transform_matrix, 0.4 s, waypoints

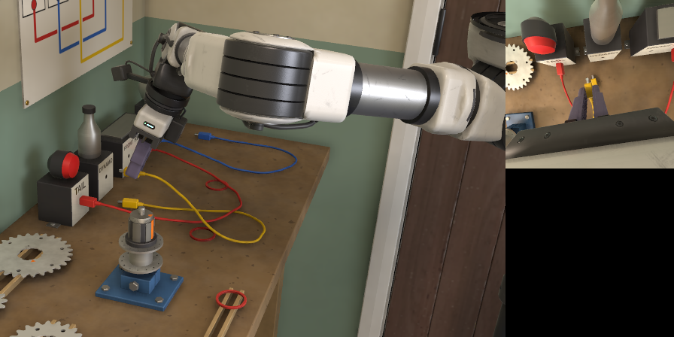R 769 -119 79, 35 0 -94, 0 -100 0, 12. Base. Camera 453 935 586, 11 -90 -41, -99 -15 8
matrix: 0.937 0.000 0.350 0.769 0.001 -1.000 -0.002 -0.119 0.350 0.003 -0.937 0.079; gripper: 0.012
base: 0.000 0.000 0.000

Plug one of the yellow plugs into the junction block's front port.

matrix: 0.935 -0.073 0.348 0.771 -0.068 -0.997 -0.026 -0.214 0.349 0.001 -0.937 0.073; gripper: 0.000
